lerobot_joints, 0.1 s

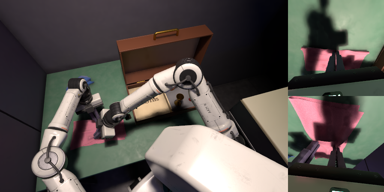R joints 132 -3 -132 98 -42 18 2, 453 143 844, 22 51 -83, -91 41 1, 3. L joints 103 9 -106 54 -65 99 31, 526 99 836, -23 5 -97, -20 -98 0, 4. Torso joints 207. Base. Camera 127 81 1584, 42 -32 -85, -61 -79 -1
{"right_j1.pos": 132.4, "right_j2.pos": -2.9, "right_j3.pos": -132.0, "right_j4.pos": 98.5, "right_j5.pos": -42.4, "right_j6.pos": 18.1, "right_j7.pos": 2.1, "right_grip.pos": 3, "left_j1.pos": 103.2, "left_j2.pos": 9.5, "left_j3.pos": -105.9, "left_j4.pos": 54.0, "left_j5.pos": -64.5, "left_j6.pos": 98.9, "left_j7.pos": 31.0, "left_grip.pos": 3, "t1.pos": 207.4, "forward.pos": 0.0, "left.pos": 0.0, "turn_left.pos": 0.0}

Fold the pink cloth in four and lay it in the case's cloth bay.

{"right_j1.pos": 131.9, "right_j2.pos": -2.8, "right_j3.pos": -132.0, "right_j4.pos": 98.0, "right_j5.pos": -42.5, "right_j6.pos": 18.4, "right_j7.pos": 1.7, "right_grip.pos": 13, "left_j1.pos": 102.7, "left_j2.pos": 9.5, "left_j3.pos": -106.0, "left_j4.pos": 54.1, "left_j5.pos": -64.7, "left_j6.pos": 98.5, "left_j7.pos": 30.9, "left_grip.pos": 5, "t1.pos": 207.1, "forward.pos": -0.2, "left.pos": 0.0, "turn_left.pos": 0.0}
